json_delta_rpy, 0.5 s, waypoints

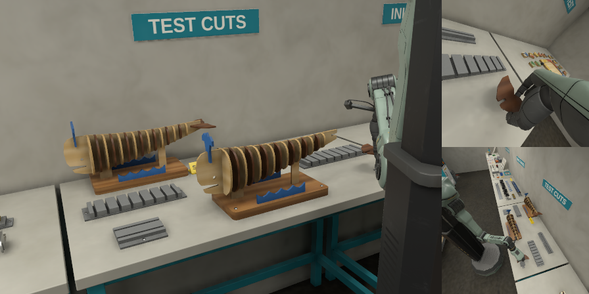R 622 -148 879, 1 0 -100, 84 -54 1, 24, tips 20 31 148, 19 95 150, 8 54 75, -14 52 67. Base. Camera -574 341 1307, 95 2 -31, 1 -100 -5

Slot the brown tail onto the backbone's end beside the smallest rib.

{"arm": {"position": {"x": -36.7, "y": 102.3, "z": 85.4}, "rotation": {"roll": 0.2, "pitch": 0.3, "yaw": 0.0}, "grip": 0.07, "thumb": {"thumb_x": 1.2, "thumb_y": 20.5, "thumb_z": -5.8}, "index": {"index_x": 3.1, "index_y": -23.8, "index_z": -3.8}, "middle": {"middle_x": 0.0, "middle_y": -0.8, "middle_z": 0.5}, "ring": {"ring_x": 0.0, "ring_y": 0.1, "ring_z": 0.0}}}
